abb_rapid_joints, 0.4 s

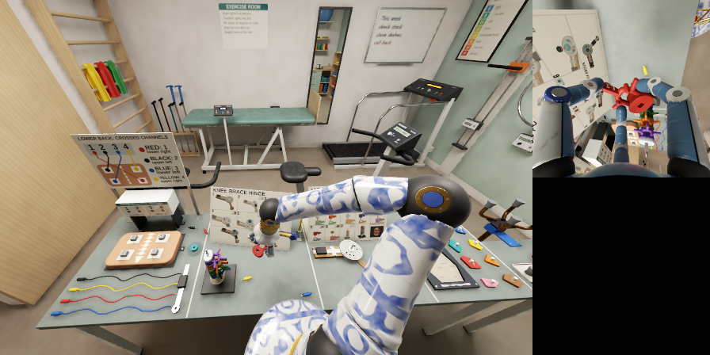R joints 60 40 91 135 -64 49 -60, 411 89 235, 24 6 -97, -66 74 -11, 50, tips 0 -37 146, 28 16 146, -26 15 146. Torso joints 574. Base. Camera 26 138 852, 78 -12 -61, -15 -99 0
MoveAbsJ [60.3,40.4,91.2,135.4,-64.1,49.3,-60.3], vmax, fine, tool0;
g_MoveTo 50.0;
Set_thumb [0.0,-36.7,146.3];
Set_index [28.1,16.0,145.8];
Set_middle [-25.8,15.2,145.6];
Set_torso [573.9];
Set_base [0.0,0.0,0.0];

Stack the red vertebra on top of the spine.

MoveAbsJ [48.0,34.0,91.4,125.3,-52.4,49.4,-38.3], vmax, fine, tool0;
g_MoveTo 34.8;
Set_thumb [0.0,-24.4,143.4];
Set_index [24.1,6.0,142.8];
Set_middle [-24.8,7.2,143.6];
